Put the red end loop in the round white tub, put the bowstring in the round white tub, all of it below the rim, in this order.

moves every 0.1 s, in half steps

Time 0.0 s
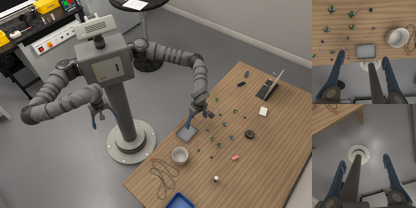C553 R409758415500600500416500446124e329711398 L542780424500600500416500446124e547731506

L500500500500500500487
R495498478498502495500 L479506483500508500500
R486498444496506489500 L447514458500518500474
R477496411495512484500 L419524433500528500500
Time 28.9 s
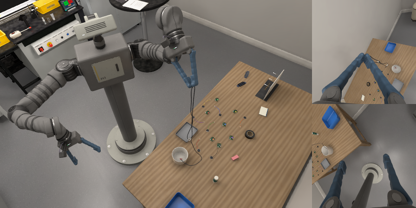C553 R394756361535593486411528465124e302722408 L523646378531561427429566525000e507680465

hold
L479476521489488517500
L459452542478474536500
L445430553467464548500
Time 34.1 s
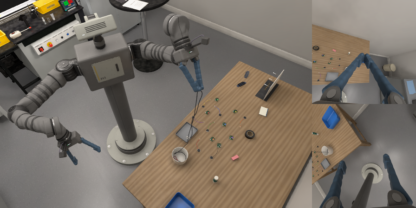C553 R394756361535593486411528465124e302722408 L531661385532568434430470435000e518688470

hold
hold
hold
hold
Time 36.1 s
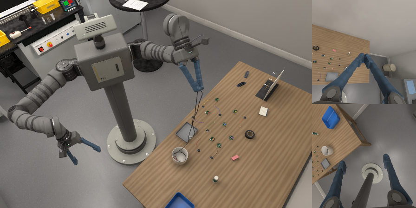C553 R394756361535593486411528465124e302722408 L531661385532568434430470435000e518688470

L488516505504504500500e513504511
L478534509507506499500e523508521
L468548506510510498500e524512519
L462552499513514497500e520512514
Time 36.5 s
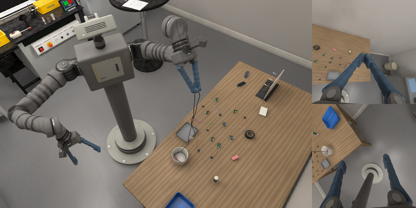C553 R394756361535593486411528465124e302722408 L528665386531570435428473436000e521689472

L457554488514518498500e512508508
L453554481514518498500
L461554483514518498500
L470554489513518495500
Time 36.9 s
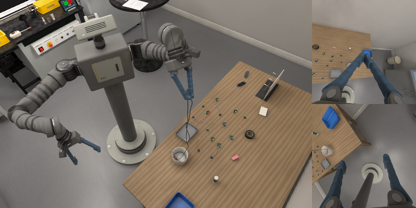C553 R394756361535593486411528465124e302722408 L521673384526574438422479441000e522691472

L473554496513518495500
L475556501513516495500
L469558509515516496500
L466560514515516496500
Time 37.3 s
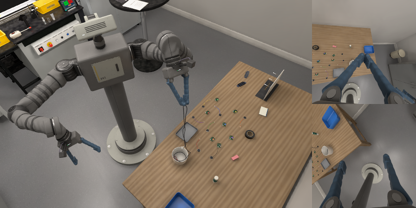C553 R394756361535593486411528465124e302722408 L517682384523578441416485447000e524694472

L467560517514514498500
L470562516513512500500
L478562513513510502500e519512516
L484562514513508502500
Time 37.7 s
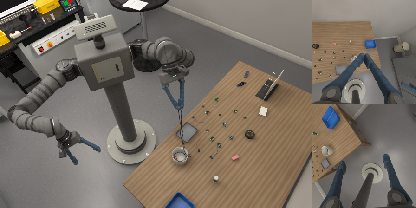C553 R394756361535593486411528465124e302722408 L512692386520581446413490452000e527697474

L490560515513506502500
L489558517513506502500
L483556521513506502500
L473554522513508502500
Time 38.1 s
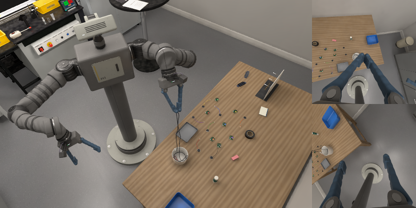C553 R394756361535593486411528465124e302722408 L510701389518585450411492455000e530700477

L465554525513508502500
L459554524512510504500
L459554524512508504500
L465556521512508504500e506522501
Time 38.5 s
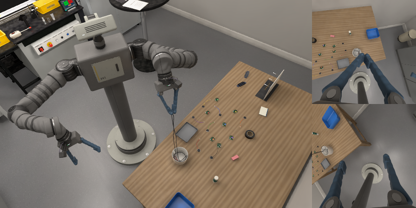C553 R394756361535593486411528465124e302722408 L504710393515588455409494459000e532702478

L482556513512504504500e505526498
L502560505512502504500
L524560496513500502500
L539562488514500503500
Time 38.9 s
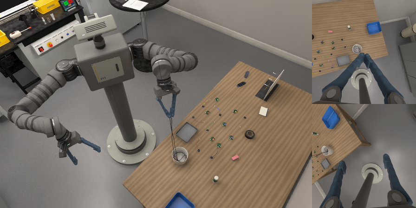C553 R394756361535593486411528465124e302722408 L503719394513591460409495460000e533706478

L554562477515502501500
L558560469513502500500
L546544474
hold
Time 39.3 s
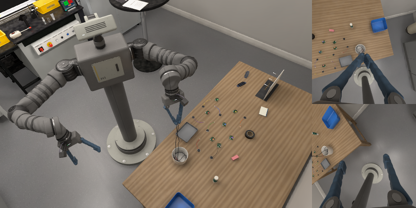C553 R394756361535593486411528465124e302722408 L511729390512594467408498460000e532712476

hold
hold
hold
hold
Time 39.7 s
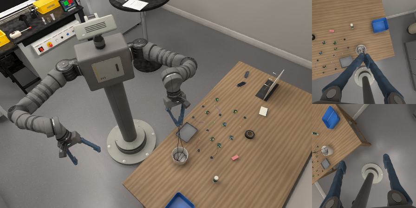C553 R394756361535593486411528465124e302722408 L513730389512594467408498460000e532713476

hold
hold
hold
hold
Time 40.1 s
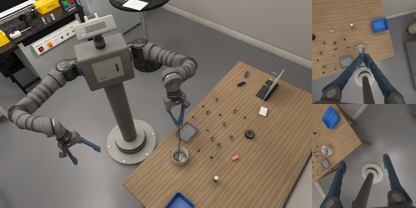C553 R394756361535593486411528465124e302722408 L513730389512594467408498460000e532713476

hold
hold
hold
hold
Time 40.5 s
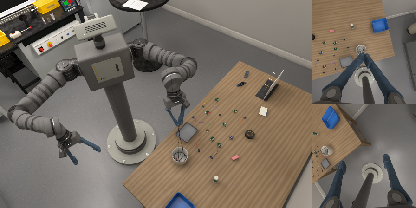C553 R394756361535593486411528465124e302722408 L513730389512594467408498460000e532713476

hold
hold
hold
hold
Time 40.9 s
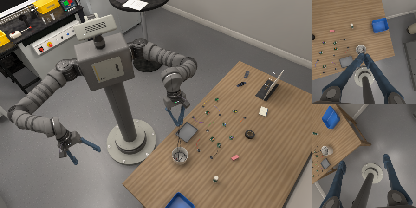C553 R394756361535593486411528465124e302722408 L513730389512594467408498460000e532713476

hold
hold
hold
hold
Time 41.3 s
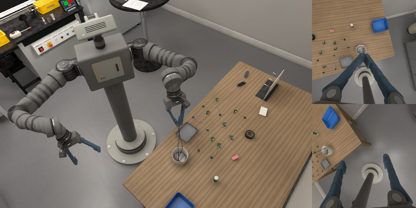C553 R394756361535593486411528465124e302722408 L513730389512594467408498460000e532713476

hold
hold
hold
hold
